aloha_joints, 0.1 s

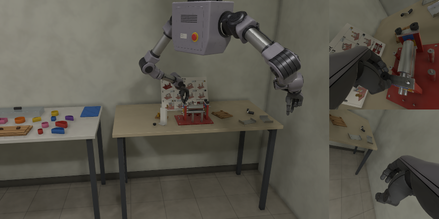R joints -45 62 126 27 -32 25, 321 -385 312, 0 0 -100, 94 34 0, 36, tips 15 21 125, 23 72 126, 5 72 125, -11 40 66, -27 38 59. L joints -31 30 97 11 -31 27, 300 456 163, -1 0 -100, -98 -19 1, 18, tips 15 -31 124, 22 -63 125, 5 -64 125, -12 -41 57, -27 -39 53. Torso joints 762. Base. Camera -1059 -1083 822, 57 75 -34, 80 -60 0
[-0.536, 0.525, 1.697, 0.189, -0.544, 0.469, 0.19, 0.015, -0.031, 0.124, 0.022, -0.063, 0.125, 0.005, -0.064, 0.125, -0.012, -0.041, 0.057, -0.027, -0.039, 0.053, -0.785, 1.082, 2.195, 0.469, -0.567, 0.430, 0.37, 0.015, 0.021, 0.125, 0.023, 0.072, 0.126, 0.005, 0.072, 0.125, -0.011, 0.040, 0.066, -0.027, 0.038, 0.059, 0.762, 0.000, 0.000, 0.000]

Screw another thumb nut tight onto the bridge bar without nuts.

[-0.538, 0.665, 1.703, 0.744, -0.501, -0.175, 0.03, 0.017, -0.045, 0.120, 0.021, -0.057, 0.123, 0.005, -0.056, 0.122, -0.012, -0.042, 0.056, -0.027, -0.039, 0.052, -0.785, 1.081, 2.196, 0.466, -0.568, 0.431, 0.37, 0.015, 0.021, 0.125, 0.023, 0.072, 0.126, 0.005, 0.072, 0.125, -0.012, 0.040, 0.066, -0.027, 0.038, 0.059, 0.762, 0.000, 0.000, 0.000]
